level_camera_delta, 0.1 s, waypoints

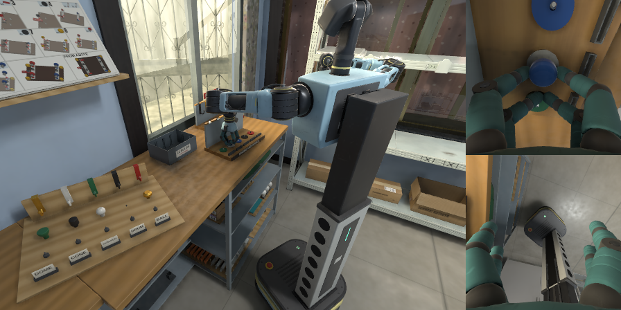R 479 406 1245, 0 100 0, 98 0 -20, 112, tips 19 -66 131, 19 66 131, -19 66 131, -19 -66 131. L -17 620 1161, 0 100 0, 87 0 -49, 28, tips 19 22 131, 19 -22 131, -19 -8 127, -19 7 127. Base. Camera 676, 0 52 86, 100 0 0

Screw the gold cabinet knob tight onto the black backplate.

R500500500501501500500i500500500m500500500r500500500 L490501512500594500486t500490497i500515496m500499499r500500499 B500500500
